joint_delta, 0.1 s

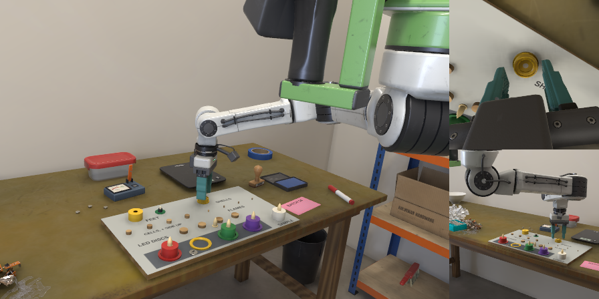R joints 55 85 -105 94 84 -76 15, 879 -154 790, 0 0 -100, 42 -91 -1, 47. Torso joints 343. Camera 247 626 1234, 56 -77 -29, -79 -60 7

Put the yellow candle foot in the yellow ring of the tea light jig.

R498497497494494504498500
